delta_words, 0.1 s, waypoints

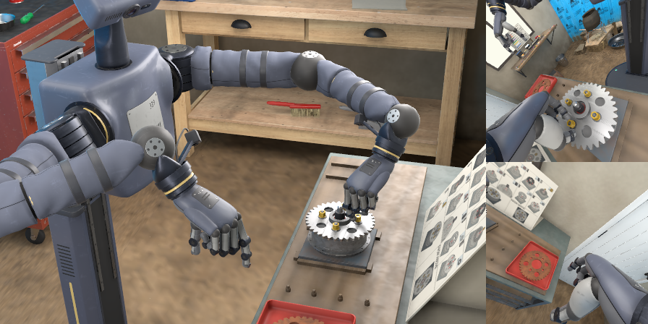R -65 724 1004, 0 100 0, 91 0 -42, 56, tips 15 -1 125, 15 95 126, 6 44 74, -10 40 65, -22 39 59. L 223 854 1321, 1 100 2, 78 -1 62, 10, tips 15 -30 124, 16 -64 125, 7 -45 63, -10 -42 56, -22 -42 51. Base. Camera 1826, -2 48 88, 100 4 0

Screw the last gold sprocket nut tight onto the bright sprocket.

R left 1 open 1i500500500m500500499r500500500l501499499 L left 1 up 1 near 1 tipnear 1 ccw 36 open 1t500500500i500501500m500500502r500500501l501501500 B500500500
